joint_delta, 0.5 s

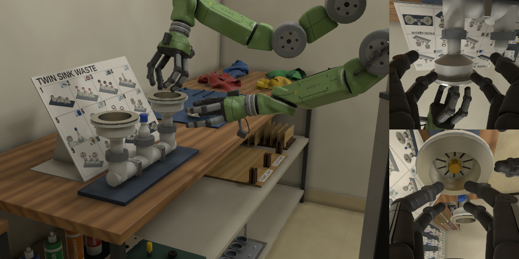R joints 30 -11 54 73 161 127 -13, 522 -331 225, 38 27 -88, -59 81 -1, 29, tips 18 -22 147, 18 23 146, -18 22 147, -18 -23 147. L joints -65 -11 58 18 62 36 -161, 439 -288 145, 80 -56 -21, 58 82 0, 104, tips 18 60 147, 18 -60 147, -18 -34 148, -18 35 148. Torso joints 827. Base. Camera 836 884 492, -30 -90 -31, -95 32 0

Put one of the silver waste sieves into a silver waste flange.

R500501499499500499501500t500500500i500500500m500500500r500500500 L483449534516502520492501t500499500i500500500m500475498r500524499 B500500500
